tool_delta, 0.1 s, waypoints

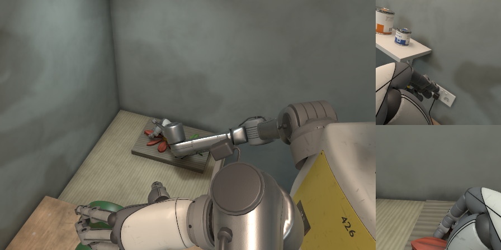R -82 991 974, -62 77 17, 33 5 94, 14, tips 15 28 134, 17 69 135, 7 49 67, -12 46 60. L -69 410 251, -43 60 68, 84 0 54, 104, tips 9 10 133, 25 -112 135, 6 -113 135, -11 -113 131. Camera 1039, 6 69 72, 100 -9 0

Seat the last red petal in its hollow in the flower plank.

R498500502499493500486t501511497i501490497m500499500r500500500 L500500500500500500500
